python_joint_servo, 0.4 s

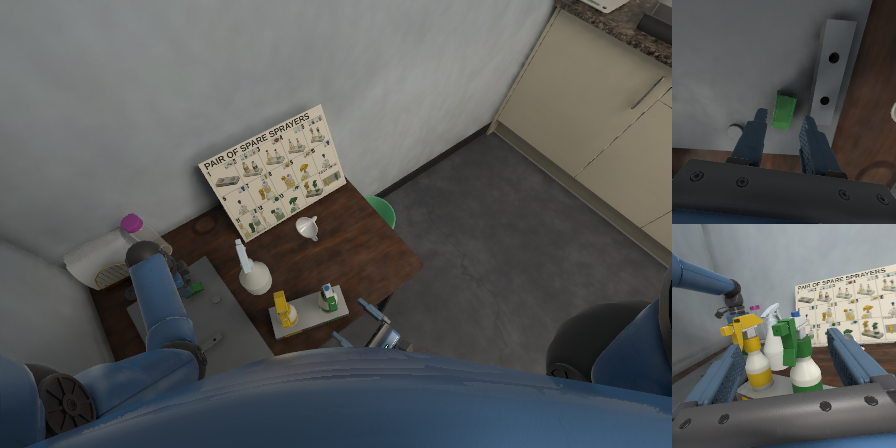R joints -5 -27 63 137 -73 24, 263 -56 168, 69 71 17, 72 -70 0, 94. L joints 29 9 70 0 -79 -91, 423 408 71, 0 0 -100, 88 47 0, 38. Torso joints 843. Base. Camera 94 -6 990, 47 -5 -88, -10 -100 0
right.servo_j([-0.081, -0.464, 1.101, 2.394, -1.266, 0.425])
right.gripper.move(0.094)
left.servo_j([0.508, 0.149, 1.220, -0.004, -1.371, -1.591])
left.gripper.move(0.038)
torso.move(0.843)
base.move(0.000, 0.000, 0.000)

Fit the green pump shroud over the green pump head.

right.servo_j([-0.079, -0.464, 1.101, 2.393, -1.267, 0.425])
left.servo_j([0.511, 0.182, 1.070, 0.001, -1.248, -1.603])
